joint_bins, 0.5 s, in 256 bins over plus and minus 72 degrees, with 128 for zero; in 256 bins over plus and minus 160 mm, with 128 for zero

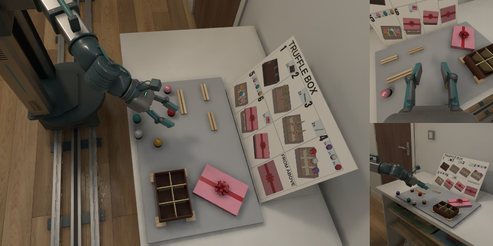R joints 64 82 80 72 -132 47 -65, 486 -617 120, 76 -31 -57, -38 -93 0, 45. Torso joints 642. Camera 388 -1014 837, 17 45 -88, 98 -18 9

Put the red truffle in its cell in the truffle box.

120 122 113 113 122 112 139 127 128
